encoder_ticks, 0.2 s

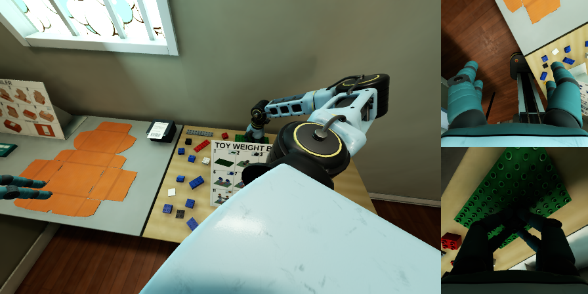R joints 89 106 -127 102 -98 55 10, 256 -540 817, -1 1 -100, -98 21 2, 4, tips 19 -9 130, 19 11 130, -19 11 130, -19 -11 130. L joints 111 42 -93 100 -73 98 -31, 458 152 1143, 0 0 -100, 0 -100 0, 112, tips 19 66 131, 19 -66 131, -19 -66 131, -19 66 131. Torso joints 750. Base. Head -52 54. Camera 98 -59 1440, 36 -46 -81, -79 -62 0
3065,3255,608,3207,929,2668,2166,4,19,-9,130,19,11,130,-19,11,130,-19,-11,130,3310,2523,986,3190,1221,3159,1699,112,19,66,131,19,-66,131,-19,-66,131,-19,66,131,750,0,0,2048,1457,2662

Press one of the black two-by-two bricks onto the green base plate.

3062,3261,608,3216,912,2659,2183,0,18,4,125,22,-12,117,-16,-11,118,-16,12,118,3310,2523,986,3190,1221,3159,1699,112,19,66,131,19,-66,131,-19,-66,131,-19,66,131,750,0,0,2048,1459,2661
